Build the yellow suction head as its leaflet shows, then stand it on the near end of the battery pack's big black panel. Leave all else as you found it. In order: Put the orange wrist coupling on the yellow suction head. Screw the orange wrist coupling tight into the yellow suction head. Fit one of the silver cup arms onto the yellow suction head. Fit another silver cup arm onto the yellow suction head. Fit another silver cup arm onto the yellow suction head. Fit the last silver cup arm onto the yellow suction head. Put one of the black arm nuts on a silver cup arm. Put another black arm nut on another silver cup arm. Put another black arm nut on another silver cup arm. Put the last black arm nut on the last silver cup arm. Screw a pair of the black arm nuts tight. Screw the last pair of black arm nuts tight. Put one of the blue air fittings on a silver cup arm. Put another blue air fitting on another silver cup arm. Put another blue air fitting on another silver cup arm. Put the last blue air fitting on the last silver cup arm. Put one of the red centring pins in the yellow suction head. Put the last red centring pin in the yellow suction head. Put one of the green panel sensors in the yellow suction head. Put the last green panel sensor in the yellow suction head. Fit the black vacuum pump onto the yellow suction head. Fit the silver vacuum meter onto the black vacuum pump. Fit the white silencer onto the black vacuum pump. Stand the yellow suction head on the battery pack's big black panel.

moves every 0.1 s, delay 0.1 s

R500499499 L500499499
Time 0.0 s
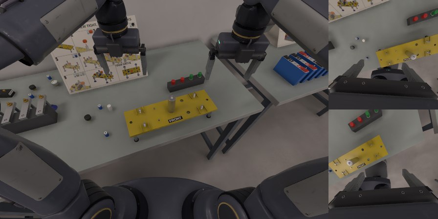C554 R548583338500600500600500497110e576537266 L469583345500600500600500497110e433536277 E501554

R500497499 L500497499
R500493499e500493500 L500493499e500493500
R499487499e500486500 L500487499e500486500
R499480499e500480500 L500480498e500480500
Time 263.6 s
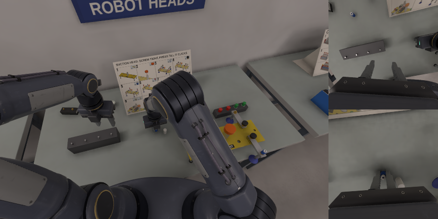C554 R489686348500600500596500526015e507566304 L440638330500600500600500497050e420538266 E501554

R503471499
R510456500
R519450501e520471481
R533451504e527471484
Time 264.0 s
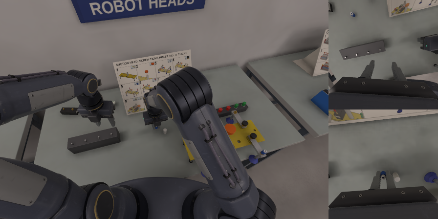C554 R491673349500600500596500526015e513556297 L440638330500600500600500497050e420538266 E501554

R546458506e534475489
R556468508e537480494
R561477509
R563484508
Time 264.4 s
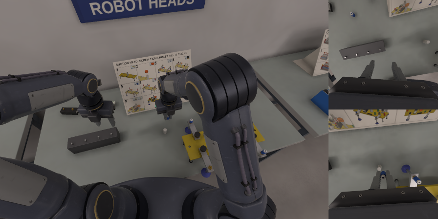C554 R511657352500600500596500526015e528546294 L440638330500600500600500497050e420538266 E501554

R565489509
R564492508
R566493509
R565493509
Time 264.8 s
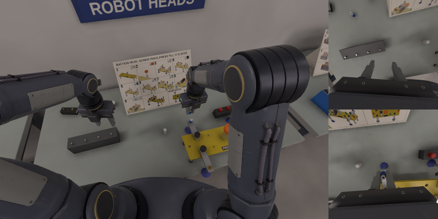C554 R535653355500600500596500526015e540544294 L440638330500600500600500497050e420538266 E501554

R564493509e526502505
R565494509
R564495509
R565498509
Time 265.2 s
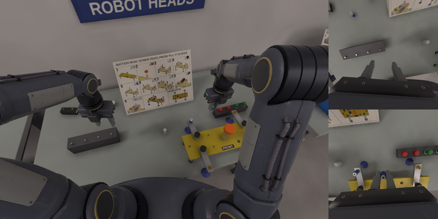C554 R565650359500600500596500526015e556545297 L440638330500600500600500497050e420538266 E501554

R563503508
R555512507
R544519506
R525522503
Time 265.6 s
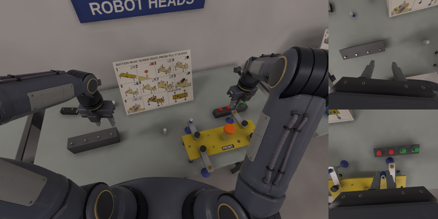C554 R588652362500600500596500526015e564550302 L440638330500600500600500497050e420538266 E501554

R508519500
R501511499
hold
hold
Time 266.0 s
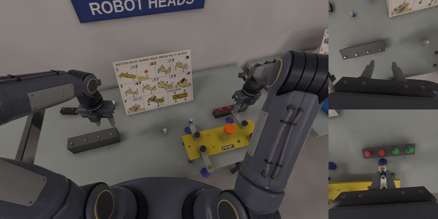C554 R595660363500600500596500526015e568554306 L440638329500600500600500497050e420538266 E501554

hold
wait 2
R498499498
hold
hold
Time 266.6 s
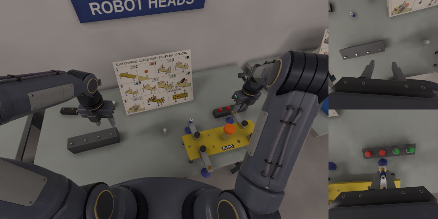C554 R594660363500600500596500526015e568554306 L440638330500600500600500497050e420538266 E501554

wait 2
R499501499
R499503499
R499504499
R500505499
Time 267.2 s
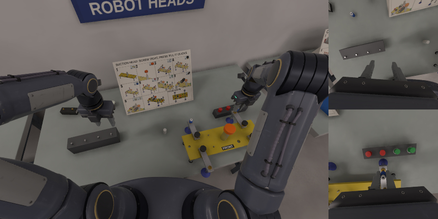C554 R594661363500600500596500526015e568555307 L440638330500600500600500497050e420538266 E501554

R500505499
R500506499
R500505499
R500505499
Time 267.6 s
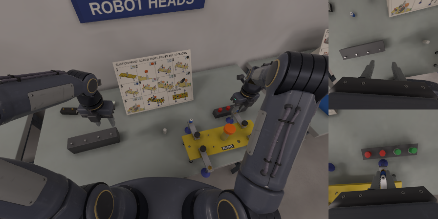C554 R594663363500600500596500526015e568555307 L440638330500600500600500497050e420538266 E501554

R500505499
R500505499
R500507499
R500509499
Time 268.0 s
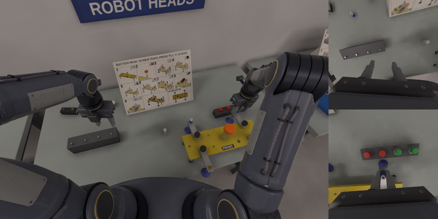C554 R594664364500600500596500526015e568556309 L440638330500600500600500497050e420538266 E501554

R500510499
hold
hold
R500504499e496502503
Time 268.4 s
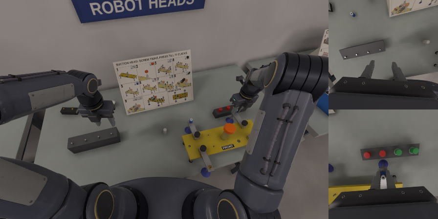C554 R594665364500600500596500526015e569557309 L440638330500600500600500497050e420538267 E501554

R500500499500500500513
hold
hold
hold
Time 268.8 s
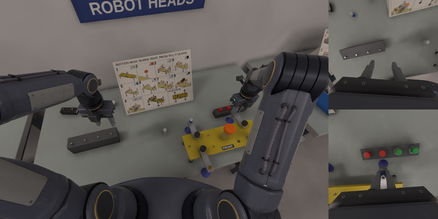C554 R594665364500600500597500526020e567556309 L440638330500600500600500497050e420538266 E501554

R500499499
hold
R500496499 L499501500
R500486499 L493506506501500500500
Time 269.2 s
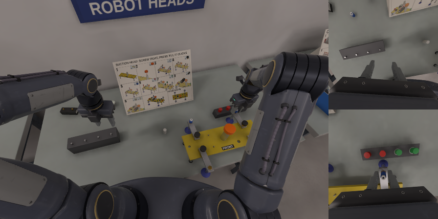C554 R594664363500600500596500526028e567556309 L440638330500600500600500497050e420538266 E501554

R498474497500501500508 L485512514502500500496
R490462486500503500500 L476520523503499500500
R480457473500506500518 L469526530505499500492
R471460462500509500500 L465529535506499500500
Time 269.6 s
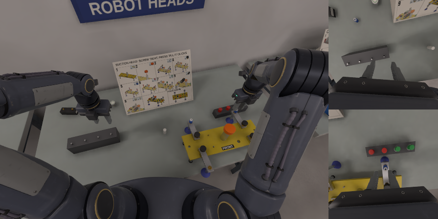C554 R590650358500600500598500522031e564547298 L431646339500600504600500498042e418540275 E501554

R466467455500511500519 L464530536507499500496
R463472451499512500500 L463531538508499500500e483520533
R464478451499511500500 L463530537509499500500
R465484453499510500500 L463531538509499500500
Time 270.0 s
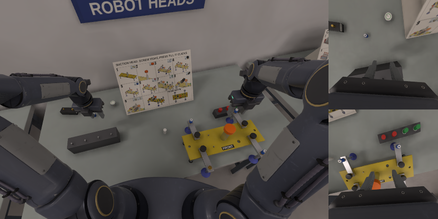C554 R575638339500600501600499506050e563536274 L415660355501599514600499499038e412549289 E501554

R469490458499508500500 L464530537508499501500
R478499469499506500500 L467527534506499501500
R488507481 L473522529505499501500
R495507491 L481516522504499500500
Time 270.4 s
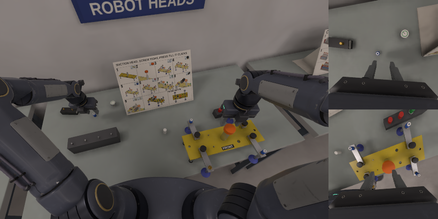C554 R565637326501600500600499497050e568534262 L402671370500597523600500500038e405560300 E501554

L487510514
L493504506
L498501501
hold
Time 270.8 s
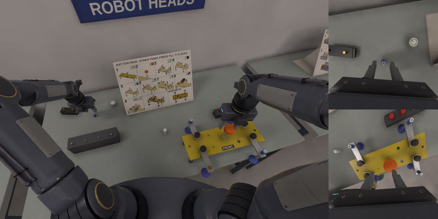C554 R565638326501600500600499497050e568534262 L398674374500597524600499501038e403564302 E501554

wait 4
R501500499
hold
hold
hold
L502512499
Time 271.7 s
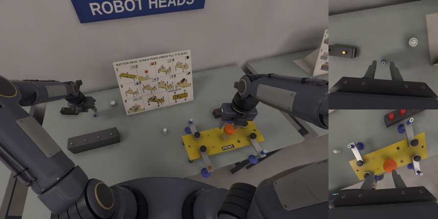C554 R565638326501600500600499497050e568534262 L398675374500597524600500501038e403564302 E501554

L503524498
L503526498
L502522498
L501512499
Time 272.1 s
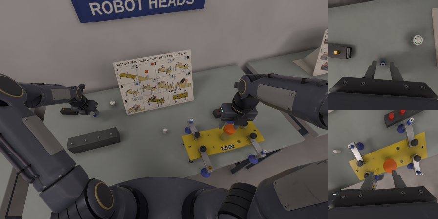C554 R565638326501600500600499497050e568534262 L399682373500597524600500501038e403568306 E501554

L500503499501500501500
L500499499
L500499499500500500462
hold
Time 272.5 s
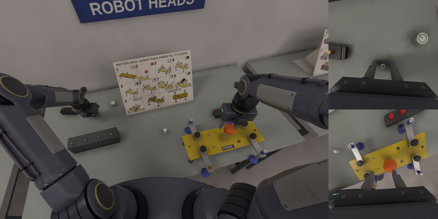C554 R565638326501600500600499497050e568534262 L399686373499597525600500501038e403570307 E501554

hold
L501499499
hold
hold
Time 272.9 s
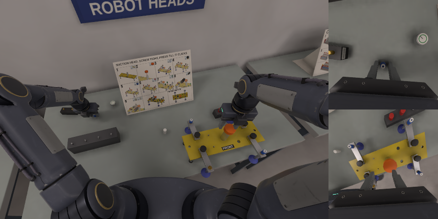C554 R565638326501600500600499497050e568534262 L399686373500597525600500501015e403570307 E501554

hold
hold
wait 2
L502487498500501500500
L506474496500503500500
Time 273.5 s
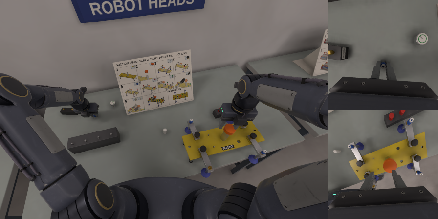C554 R565638326501600500600499497050e568534262 L399684373500597525600500501015e403569306 E501554

L520467489500506500500
L536468481500510500500
L548473475500513500500
L555478472500515500500
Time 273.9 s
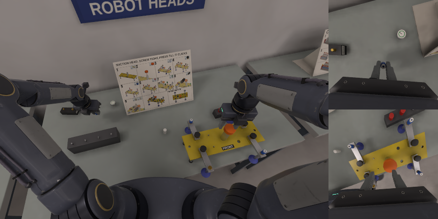C554 R565638326501600500600499497050e568534262 L409673368502597525599500490015e406560300 E501554

L556484470500517500500
L556487470500518500500
L558489469500520499500
L558490470500521499500
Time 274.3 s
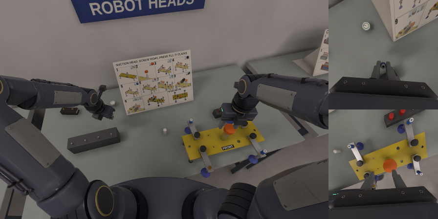C554 R565638326501600500600499497050e568534262 L436665354509597524592500462015e414549292 E501554

L558490469499522500500e509492492
L558489469499523500500
L556490469500523500500
L557490469500523499500
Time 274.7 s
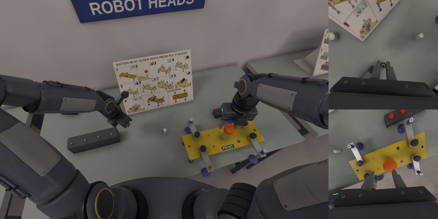C554 R565638326501600500600499497050e568534262 L460661341516597519575501434015e419545289 E501554

L558490469500523499500
L557490469499523500500
L556490469500524500500
L557490468500524499500
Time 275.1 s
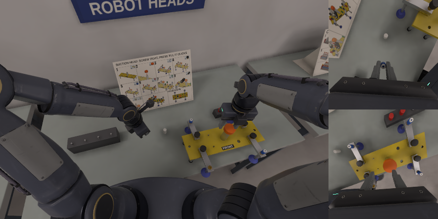C554 R565638326501600500600499497050e568534262 L484657328521597512548501412015e426544291 E501554

L557490468500523499500
L556490469499522500500
L556490469499521500500
L557490468500521499500
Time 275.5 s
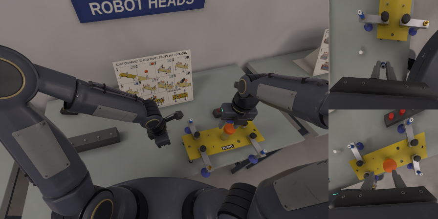C554 R565638326501600500600499497050e568534262 L508653315524597504517500401015e437544298 E501554

L556490469500520499500
L556492469500519499500
L556495469500516500500
L554500469500515500500e547513514
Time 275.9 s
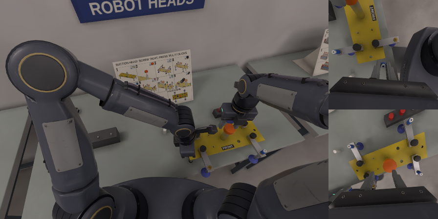C554 R565638326501600500600499497050e568534262 L532650302524597497490500401015e454547304 E501554

L547508473500512499500e545516512
L537517479500509499500
L521520488500506499500
L507519495
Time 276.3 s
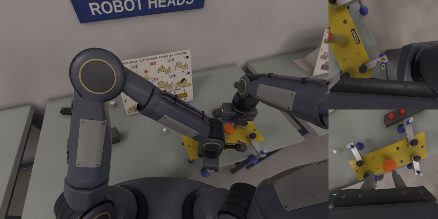C554 R564638326500600500600500497050e567534262 L548656293524597494475500403015e471554308 E501554

L499511499
hold
hold
hold
hold
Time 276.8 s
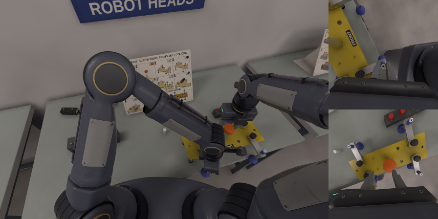C554 R564638326500600500600500497050e567534262 L548659293524597493475500403015e472555308 E501554

hold
L498500499
hold
L498499499
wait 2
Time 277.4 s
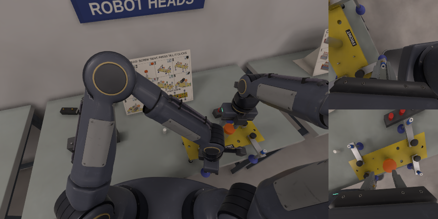C554 R564638326500600500600500497050e567534262 L548659292524597494475500403015e472555308 E501554

hold
L499500500
L499502500
L498503501
L498504500
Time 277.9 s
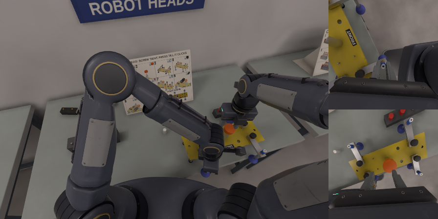C554 R564638326500600500600500497050e567534262 L547660293524597493475500403015e472555308 E501554

L499505499
L499506499
L499505499
L499505499
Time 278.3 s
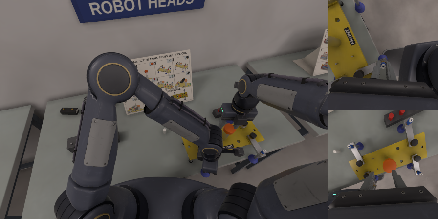C554 R564638326500600500600500497050e567534262 L547662293524597493475500403015e473556309 E501554

L499506499
L499506499
L499505499
L498507499
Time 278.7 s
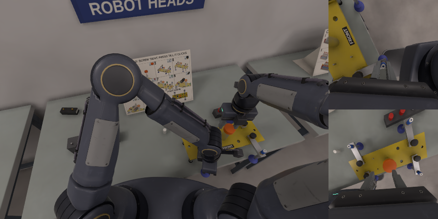C554 R565638326500600500600500497050e568534262 L548664293524597494475500403015e475556309 E501554

L498509499
L498510499
L498510500
hold
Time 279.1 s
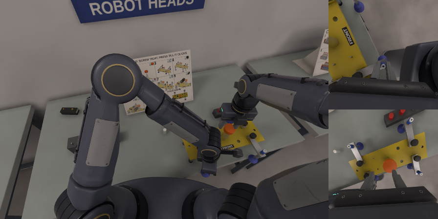C554 R565638326500600500600500497050e567534262 L548664293525597493475500403015e475557309 E501554

hold
hold
L498505500
L498501499500500501513
L499500499
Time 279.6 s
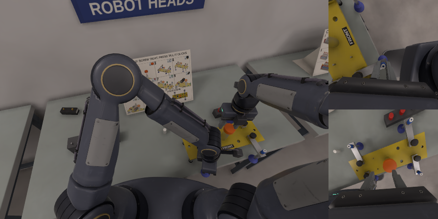C554 R564638326500600500600500497050e567534262 L548664293525597493475500403015e474557309 E501554

hold
hold
hold
L499499499
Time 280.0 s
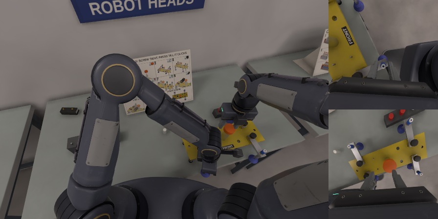C554 R564638326500600500600500497050e567534262 L547664293524597493475500403028e475557309 E501554

R500499500 L499497499
R502496508500499500500 L498487499
R505495519500498500496 L496476500501498500503
R509504534500495500500 L482469506501492501500
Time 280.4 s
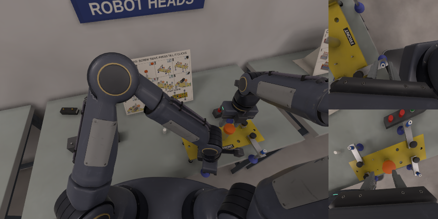C554 R566637330500600500600500499050e565534265 L547659293524597494476500403028e472554308 E501554

R512515545500493500491e474509554 L466467511500486502506
R514524551500491500500e479517561 L453472516500481503500
R515528553501489500500e489524560 L445478518500477504504
R515530551501489500500 L442484518499474504500
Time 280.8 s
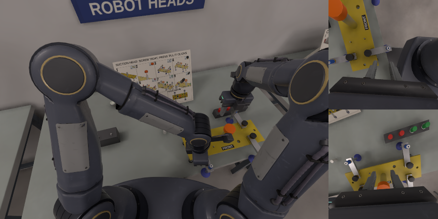C554 R572646351500600499599500511041e557541289 L529647299521598501502500400038e453544299 E501554

R514531549501490500500 L441487519499471504505
R513531543501491500500 L440489519499470505500
R511531536502493500500 L439490519498468505505
R507525523502496500500 L440491519498467505500
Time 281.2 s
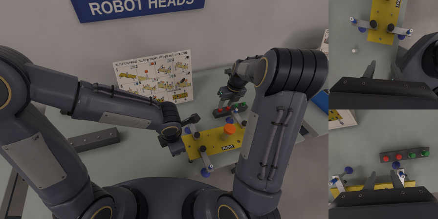C554 R578658368500600499597500523041e558552305 L507642307515599506539500408048e439539288 E501554

R503518511501498500500 L440491518497467505500
R501509504 L439491518497467504500
L439491518497467503500
L440491518496469503500
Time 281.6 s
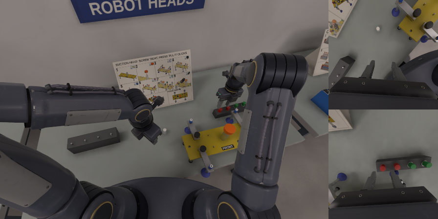C554 R579665373500600500597500526041e560559313 L479638316506600507581499441048e425537271 E501554

L439491519496470503503
L440493518496472502500
R500500499 L441494518497474502500
L446498516498479502500
